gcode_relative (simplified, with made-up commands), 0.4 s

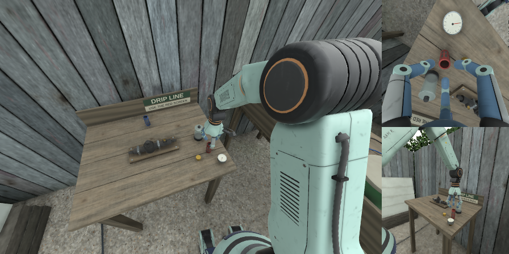R 452 55 112, 0 1 -100, -37 93 1, 43, tips 0 -32 146, 24 14 146, -24 14 146. Base. Camera 50 202 700, 65 -7 -76, -10 -99 0

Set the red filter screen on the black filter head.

G91 G1 X2.2 Y1.8 Z-13.1 A0.0 B0.0 C0.0 S41.5
M100 (thumb) 0.0 3.1 0.0
M100 (index) -1.0 -0.7 -0.1
M100 (middle) 0.9 0.0 -0.1
